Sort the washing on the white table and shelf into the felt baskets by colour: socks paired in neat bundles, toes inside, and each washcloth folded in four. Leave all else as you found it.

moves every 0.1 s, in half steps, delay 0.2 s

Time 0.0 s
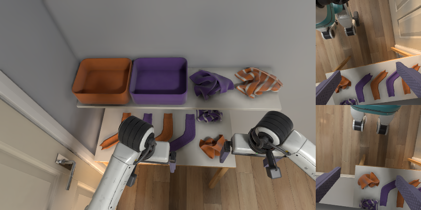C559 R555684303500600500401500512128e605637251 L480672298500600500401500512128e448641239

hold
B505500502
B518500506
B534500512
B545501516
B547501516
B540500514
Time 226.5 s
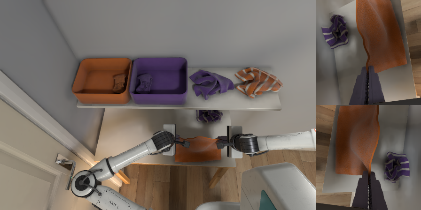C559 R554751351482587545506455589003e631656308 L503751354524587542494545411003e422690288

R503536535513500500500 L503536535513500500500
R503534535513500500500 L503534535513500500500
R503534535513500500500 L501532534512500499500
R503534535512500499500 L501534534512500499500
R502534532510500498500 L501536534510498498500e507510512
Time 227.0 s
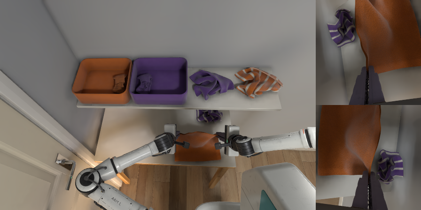C559 R555761361483581555506445583003e628664312 L504760364525582552494555417003e423695291

R501532530507500499500 L501532530507498499500
R503526526506500501500e491522509 L501526525507500499500
R502520519506500501500 L501520521
R500514513 L502514514504500500500
R501508507 L501508507
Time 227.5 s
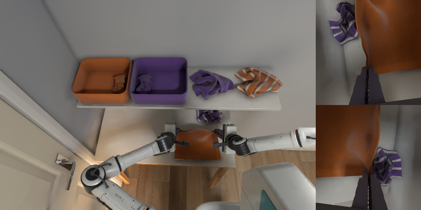C559 R555769369483577561506439579003e626671316 L504769372525578558495561421003e426698294

R501502503
hold
hold
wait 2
R502500492503500499500 L500500491
R504500482 L498500481503500499500
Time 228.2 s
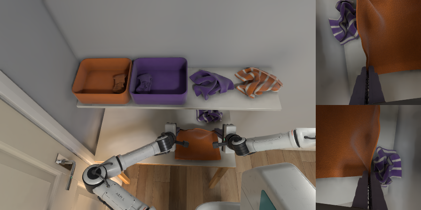C559 R555770370483577561506439579003e625672316 L504770373525577559495562421003e426699294

R507502472504500500500 L495502473504500500500
R508504466504500500500 L496504467504500500500
R506510465504500500500 L497510465504500500500
R505516467507500499500 L498516468506500501500
R503518466e493516505 L498518468506500501500
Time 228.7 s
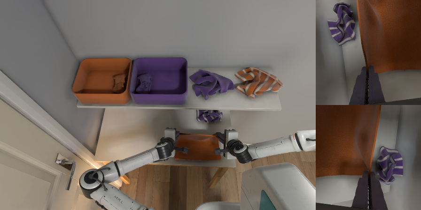C559 R557771362483575564505436576003e628674316 L503771365525575562495564424003e423700289

R501520465504500500500e488516506 L496518467505500498500
R502520468505500498500 L495520469505500498500
R502520472505500498500 L498520472504500500500
R501516480504500500500 L498516481504500502500
R502510487 L497512488
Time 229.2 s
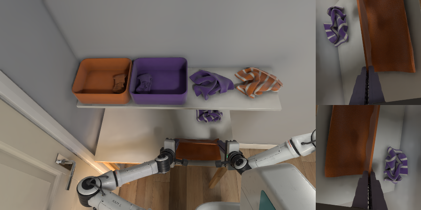C559 R557776353484571568505432573003e625680318 L503776357526571565495568427003e420704284

R502508492 L497508492503500499500
R501508494503502499500 L504508491e498518490
R501508494 L509508491501502498500e499538479
R500508491 L503508493e498548468
R500508491502498501500 L495508493502500501500e498554459
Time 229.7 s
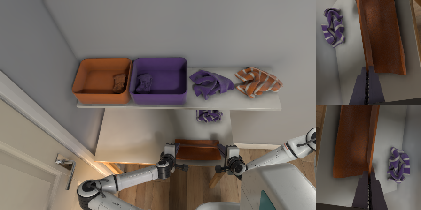C559 R557779351484570570505430571003e624683319 L504779354527570566495570428003e420709281

R499508493 L501506494504500502500e502560459
R500508491503500499500 L503506493504500500500e508566455
R498508490 L495508491e512568443
R498508490 L497508492503500499500e516568443
R500508491502500501500 L502508492e524568445
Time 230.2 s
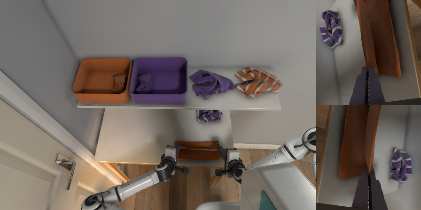C559 R557781348484569571504429570003e623686319 L503781352527569567494571430003e421725268

R500510491 L495510491504498500500e531570435
R500514487503500499500 L491516487e546578418
R500518482503500499500 L493518483504498502500e564584409
R499516484504500500500 L494516484e564570422
R499512488 L496514489502498501500e551546445
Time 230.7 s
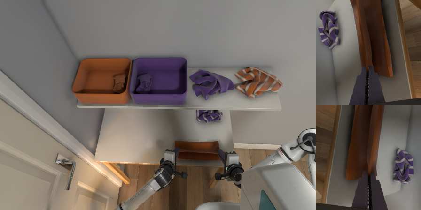C559 R557784345484568572504428569003e620691320 L503784348527567569495572431003e432746249

R501506494 L498508495502498501500e528524469
L498502499e510508489
hold
hold
R500508496497500501500 L496506494496500498500
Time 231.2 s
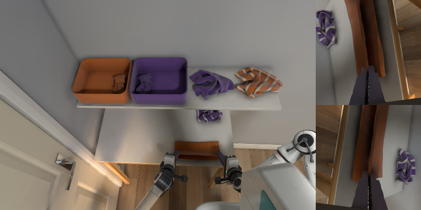C559 R557786343484567573504427568003e619693320 L502786347526567570495573432003e439752241

R500512491492498503500 L496512489492502498500
R502510492 L497510492
hold
hold
hold
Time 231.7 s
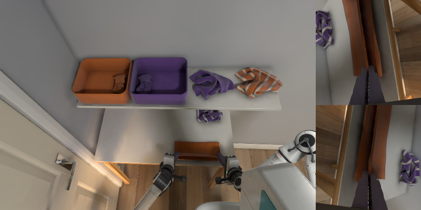C559 R557788342482569570505429570003e621693320 L502788345527569567495571430003e437751241

R503500499500500500512 L497500501500500500512
hold
hold
hold
hold
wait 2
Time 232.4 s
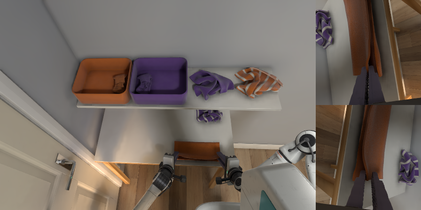C559 R557787342482568571505429570015e621693320 L501788345527569567495571430003e437750241

R499506497
hold
hold
R511504496494502499500 L490504497494502499500
R521504494488502497500 L479504497490502497500
R533504492485504495500 L466504497487504496500
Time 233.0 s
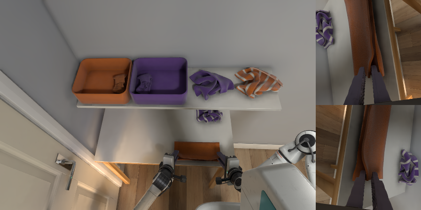C559 R557787342482568571505429570015e622693320 L501787345527569567495571430015e436749242

R540498491483506494500 L459500498482506496500
R536486495480504495500e542464487 L464486500479504497500
R525472499477502498500e553460481 L474472503479502498500
R520470501479502498500 L479468503479502498500
R515472501481502498500 L483472503481502498500
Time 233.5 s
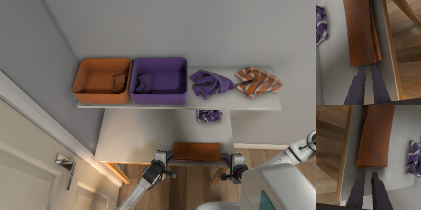C559 R566786340488579559505441580015e632684317 L492786345532577555495559420015e425737249

R511478501485502499500 L488478503486502498500
R509484500489502499500 L490484502489502499500
R506492501 L495492502
hold
L500500500
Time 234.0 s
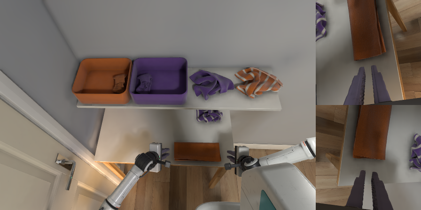C559 R570779340490587548506453588015e637676314 L489779346534584543494547412015e422732256

hold
R498502499499500502500 L502500501
R492504503495498502500 L508504502495498502500
R483504507490498502500 L518506504489498504500
R473506514485500504500 L527506509484498506500
R468508516479500506500 L532508507479498506500
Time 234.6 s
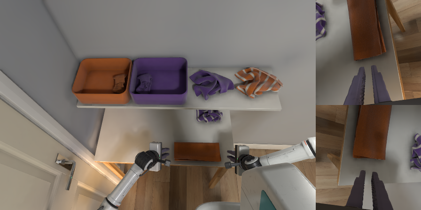C559 R568780341488589545506455589015e636676314 L490780346533585541494545411015e424734260

R466508515478498505500 L536508508479498507500
R464508514479498506500e474500507 L536508508480498508500
R464508516479498506500 L536508508480498508500
R464508516479498506500 L537508507479500507500
R467512513481498507500 L532510507481500507500
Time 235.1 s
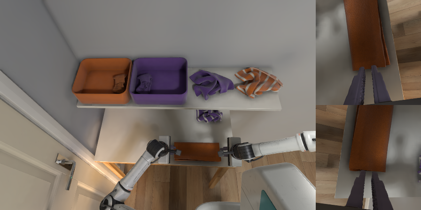C559 R559782345484595527507473596015e630676316 L499782348526593524494527404015e436742279

R475516510487500505500 L526516506487498505500
R486522506494500504500 L516524503
R492528503 L508528502497500501500
R496526503500500500500 L504526502
R497518501 L504516502
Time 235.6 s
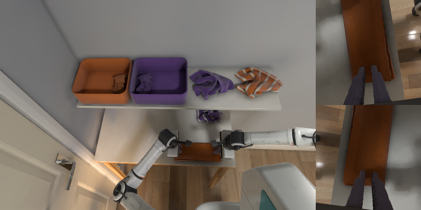C559 R552786348480597515507486599015e627683318 L506787350522597512493514401015e444744288

R499508502 L502508501
L500504500
hold
hold
R501504494 L501504494
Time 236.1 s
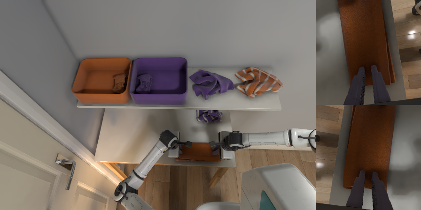C559 R552789348480597515507486599015e626684318 L506789350522597512493514401015e444745288

R500504487497500501500 L500504487498500499500
R501504476494500499500 L498504477494500499500
R500504469494500499500 L496504471493500501500
R498504468493500501500 L497504470493500501500
R498504468493500501500 L497504470493500501500
R499504466491500500500 L497504470491500500500
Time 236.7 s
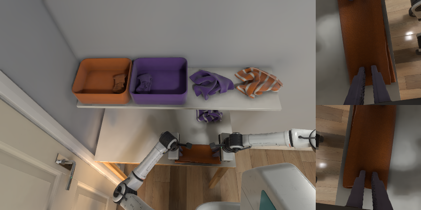C559 R551789343480597511507490599015e627684318 L506790345521597509493510401015e443745286

R500504467491500500500 L497504470491500500500
R501504471494500499500e498496499 L498504472493500501500e500506491
R500504473496500500500e496494500 L498504477493500501500
R498504477496500500500 L498504481
R499504484496500500500 L499504484496500500500
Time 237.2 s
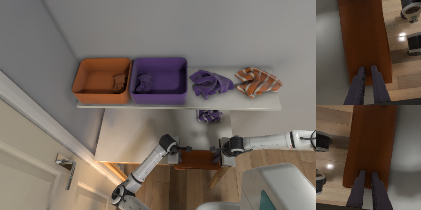C559 R551790335479598506507496600015e627684318 L506790338521598503493504400015e442745284

hold
hold
hold
hold
hold
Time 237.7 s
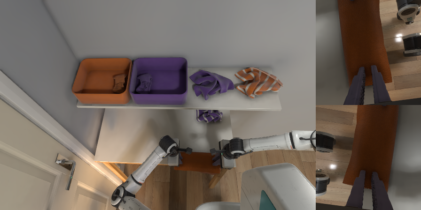C559 R551790333479598504507498600015e627684318 L506790336521598501493502400015e442745283

hold
hold
hold
hold
hold
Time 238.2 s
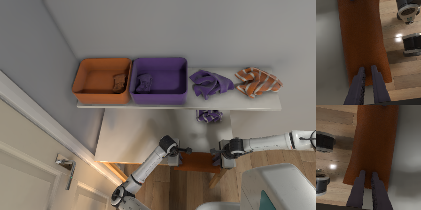C559 R551790333479598504507498600015e627684318 L506790336521598501493502400015e442745283

hold
hold
hold
hold
hold
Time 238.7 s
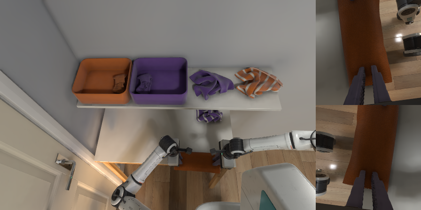C559 R551790333479598504507498600015e627684318 L506790336521598501493502400015e442745283

hold
hold
hold
hold
hold
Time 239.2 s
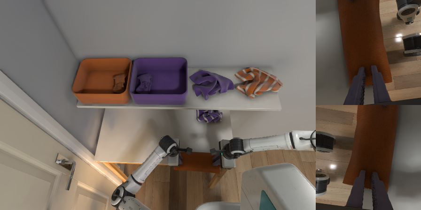C559 R551790333479598504507498600015e627684318 L506790336521598501493502400015e442745283

hold
hold
hold
hold
hold
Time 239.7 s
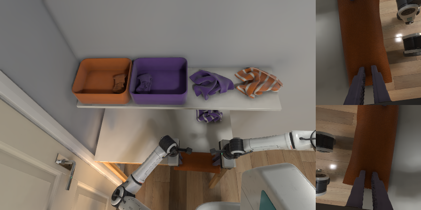C559 R551790333479598504507498600015e627684318 L506790336521598501493502400015e442745283

hold
R502502505 L499502506500500500500
R501502516500500500500 L501502516
R504502529503500499500 L501502530502500501500
R503502535 L502502537504500500500
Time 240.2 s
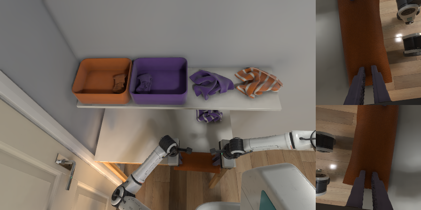C559 R551790334479598503507498600015e627684318 L506790336521598500493502400015e442745284

R504502538504500500500 L501502538
R504502538 L501502538504500500500
R503502539504500500500 L503502539507500499500
R503500539507500499500 L503502539507500499500
R502500537507500499500 L501502540506500501500
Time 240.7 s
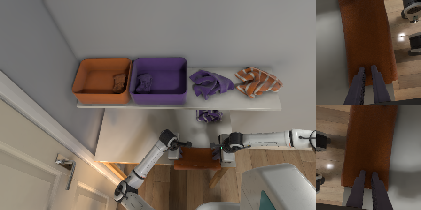C559 R552790343479598506507495600015e627686318 L506790346521598503493505400015e445745289

R502502537507500499500 L501502540506500501500
R503502535 L503502535507500499500
R501500530504500500500 L503502530
R502500523504500500500 L501502525504498500500e511504505
R501502516504500500500 L499502520504498500500
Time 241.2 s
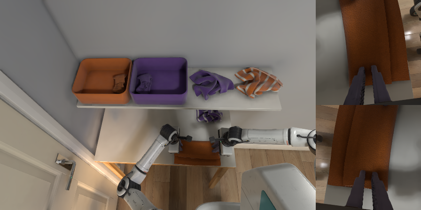C559 R552790353480597511506490599015e626688319 L507790355521597508493510401015e448744293

R500502509 L499502511
hold
hold
hold
R501492498 L498492499
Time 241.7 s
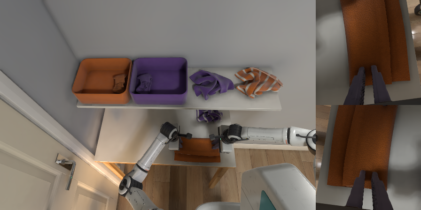C559 R552789355480597513506488599015e626688319 L507789359521597510493512401015e449744294

R503484495500500500503 L497484496500500500503
R505484485498502499500 L494484486
R507488472497502496506 L489488472499500502506
R507494463 L484494464497500505500
R507500459497500496500e499480497 L486498460497500505504
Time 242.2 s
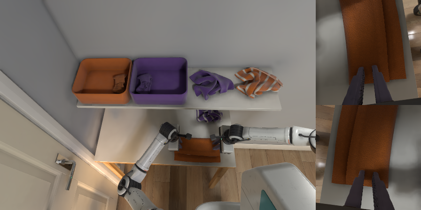C559 R553786352481597512507489599021e627685318 L506786355521597510493512401021e447743293

R507502457495500496500 L487502458497500505500
R506500456496500494506 L486502460497500505503
R506500456496500494500 L486502460496500505500
R507502459497500496500 L488502461496500505500
R505514471496500498500 L492512471e492506480
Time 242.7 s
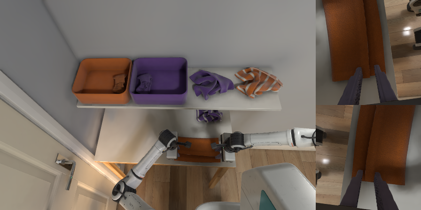C559 R555786340486598510507491599027e627680318 L502786344516598508493509401028e442743287

R502522486 L496522485
R499524493 L499524493
R500518496 L499518497
L499510497
hold
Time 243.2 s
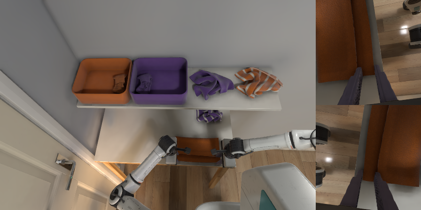C559 R556791336486599509507492599027e626682318 L501791340515599507493508401028e440744283

hold
R499502502501500498494 L499504502500500500494
R500502504503500499490 L500502504502500501490
R499502506 L501502507
R500502504503500499494 L500502509504500500490
R501502507504500500500 L500502509507500499500
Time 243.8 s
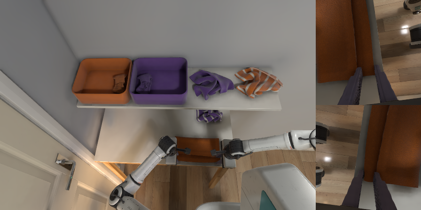C559 R556791336487599510507491599018e626682318 L501791340514599508493509401028e440744283

R501502507506500501500 L501502507507500499493
hold
hold
hold
hold
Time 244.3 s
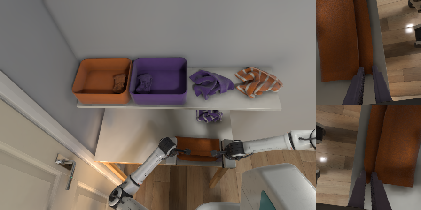C559 R556791337486598514507487599012e626681318 L501791342515598512493513401011e440744282

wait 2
R500502500501500498497 L500502500500500500497
R500502500501500498507
R502502501500500500500
hold
R500502500500500500497
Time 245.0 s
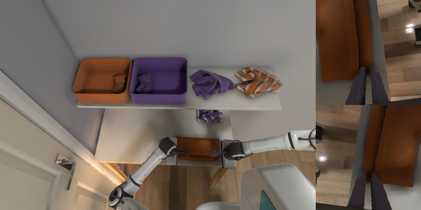C559 R556791337487598514507487599009e625681318 L501791342515598512493513401011e440744282

L499502502500500500497
hold
R500502500500500500507
hold
R500504500500500500497
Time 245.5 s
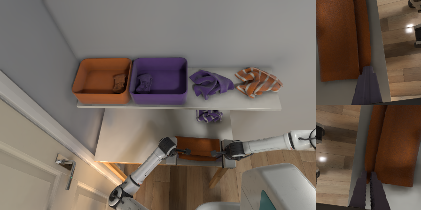C559 R556791337487598514507487599004e625681318 L501791342515598512493513401000e440744282

hold
R500502500498498499497
hold
R500504500500500500500
hold
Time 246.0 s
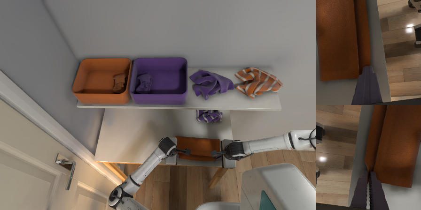C559 R556791337487598514506487599003e625681318 L501791342515598512493513401000e440744282

hold
hold
R500502500500500500507
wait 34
L502494501495498506512
L504488502492498512534
L504488497492500516500e522492542
